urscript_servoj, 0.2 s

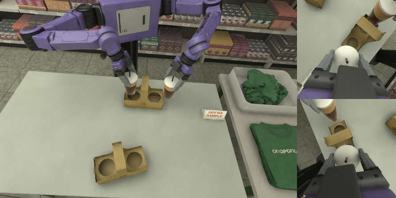R joints 96 62 97 122 -59 -88 35, 471 -146 193, 26 33 -91, 78 -62 0, 75. L joints 110 29 73 84 -34 -78 -17, 559 34 184, 2 -42 -91, -100 -5 0, 75. Torso joints 689. Base. Camera 981 -317 767, -51 28 -81, 40 91 7
servoj([1.6711, 1.0865, 1.7007, 2.1333, -1.0329, -1.5433, 0.6177]) # right
rq_move(52) # right
servoj([1.9245, 0.5136, 1.2807, 1.4651, -0.6003, -1.3618, -0.3035]) # left
rq_move(52) # left
set_torso([0.689])
set_base([0.000, 0.000, 0.0000])

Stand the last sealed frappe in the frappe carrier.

servoj([1.6716, 1.0857, 1.7007, 2.1335, -1.0325, -1.5439, 0.6140]) # right
rq_move(68) # right
servoj([1.8964, 0.4411, 1.3300, 1.4160, -0.5371, -1.4336, -0.4141]) # left
rq_move(66) # left
